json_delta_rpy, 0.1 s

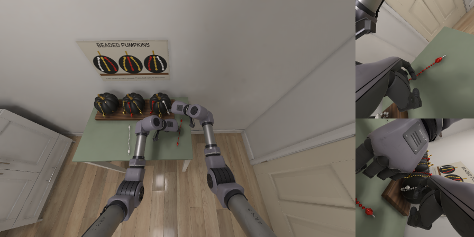R 675 4 936, 61 1 -79, 13 99 11, 11, tips 16 29 109, 22 65 109, 5 43 74, -11 40 66, -27 38 59. L 558 40 861, 28 6 -96, -9 100 4, 11, tips 15 -28 108, 23 -65 110, 5 -44 74, -11 -40 66, -27 -38 60. Base. Head 0 60. Camera 227 0 1592, 50 0 -87, 0 -100 0

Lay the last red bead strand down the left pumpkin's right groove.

{"right": {"position": {"x": 1.4, "y": -4.0, "z": -6.0}, "rotation": {"roll": 0.2, "pitch": -0.4, "yaw": -0.9}}, "left": {"position": {"x": -5.9, "y": -3.1, "z": -2.7}, "rotation": {"roll": 0.1, "pitch": 3.8, "yaw": 0.1}}}
